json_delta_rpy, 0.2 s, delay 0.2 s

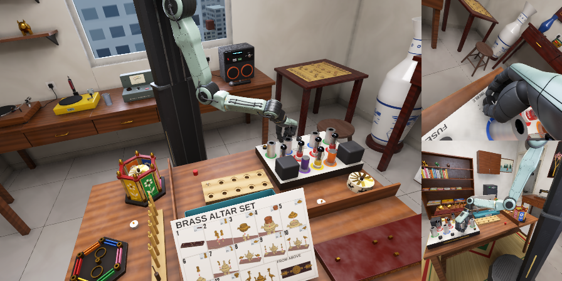R 460 280 97, 0 0 -100, 6 100 0, 19, tips 20 37 148, 31 75 150, 8 75 149, -13 52 67. Base. Camera 1054 -603 818, -68 47 -56, 62 78 -10

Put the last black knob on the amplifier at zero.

{"arm": {"position": {"x": 0.4, "y": 0.1, "z": -2.8}, "grip": 0.04}}
